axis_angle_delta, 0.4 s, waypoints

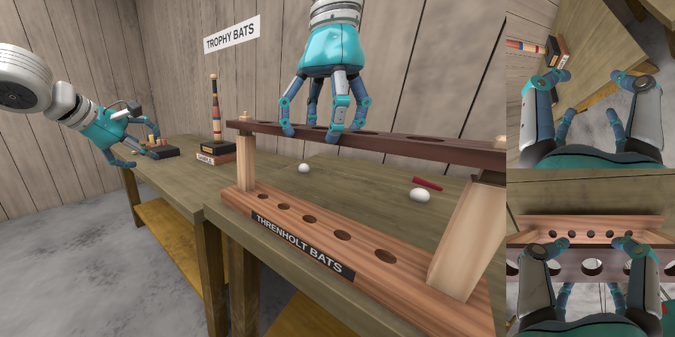R 465 -13 192, 0 0 -100, -98 -21 0, 80, tips 0 -47 123, 47 0 123, 0 46 123, -46 0 123. L 525 382 126, 77 -10 -63, -35 -89 -29, 77, tips 0 45 123, 45 0 123, 0 -45 123, -45 0 123. Base. Head 13 20. Camera 168 22 231, 91 22 -34, 23 -97 0

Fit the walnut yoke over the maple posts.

right position: 0.0 0.0 -1.0; gripper: 6.5; thumb: 0.0 2.7 -0.6; index: -4.1 0.3 -1.3; middle: -0.2 -4.1 -1.4; ring: 4.0 0.3 -1.3
left position: 0.0 0.0 0.0; gripper: 7.7; thumb: 0.0 0.0 0.0; index: 0.0 0.0 0.0; middle: 0.0 0.0 0.0; ring: 0.0 0.0 0.0
base: 0.0 0.0 0.0
